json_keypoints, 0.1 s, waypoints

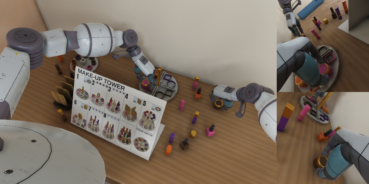R 827 -282 35, 19 -5 -98, 42 91 4, 25, tips 21 26 153, 22 87 155, 9 54 93. L 800 104 48, 1 -3 -100, 20 98 -3, 22, tips 21 -29 153, 22 -88 154, 9 -56 78. Base. Camera 134 -163 923, 54 25 -80, 40 -91 -1
{"right": {"points": [804.2, -276.6, 152.3, 817.5, -302.7, 33.8, 836.4, -262.2, 35.4], "thumb": [21.1, 25.7, 153.2], "index": [22.3, 87.3, 154.9], "middle": [8.7, 54.3, 93.0]}, "left": {"points": [799.0, 107.7, 168.1, 803.9, 124.4, 47.5, 795.4, 83.1, 48.9], "thumb": [21.4, -29.2, 153.4], "index": [22.3, -87.7, 154.3], "middle": [8.7, -55.7, 78.2]}, "base": [0.0, 0.0, 0.000]}

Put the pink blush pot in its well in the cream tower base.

{"right": {"points": [803.5, -277.4, 153.6, 818.2, -300.4, 35.2, 834.1, -265.1, 36.6], "thumb": [21.2, 29.7, 153.2], "index": [22.8, 81.4, 155.0], "middle": [8.7, 54.7, 91.5]}, "left": {"points": [799.2, 109.7, 174.1, 804.0, 130.7, 53.3, 793.7, 80.5, 55.1], "thumb": [21.4, -21.1, 153.4], "index": [21.3, -94.2, 154.4], "middle": [8.7, -54.7, 82.7]}, "base": [0.1, -0.4, -0.001]}
